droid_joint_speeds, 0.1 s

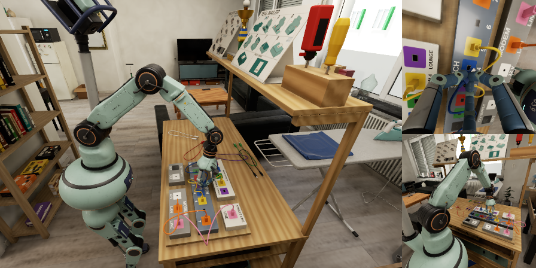R joints 12 41 95 -16 51 -163, 469 -161 916, -22 -19 -96, -93 32 15, 6, tips 0 -11 146, 5 3 144, -12 9 147. Torso joints 316. Base. Camera 351 -819 1580, 14 85 -50, 99 -16 0

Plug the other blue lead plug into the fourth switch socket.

[0.00, 0.00, 0.00, 0.00, 0.00, 0.00, 1.00, 0.000, 0.000, 0.000, 0.000, 0.000, 0.000, 0.000, 0.000, 0.000, 0.000, 0.000, 0.000, 0.00]
